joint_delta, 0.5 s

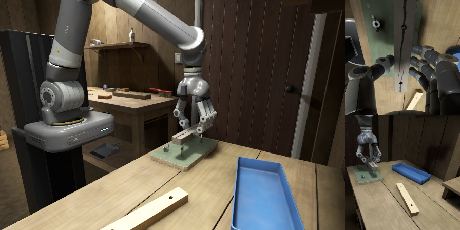R joints -12 15 12 109 -23 63 14, 523 191 102, 5 0 -100, 100 -6 5, 30, tips 0 -28 175, 30 25 178, 0 26 178, -30 26 178. Torso joints 675. Camera 796 -390 310, -51 82 -25, 85 53 1

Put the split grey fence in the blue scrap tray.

R511514496478496511472485t500519494i500491497m500490497r500490497
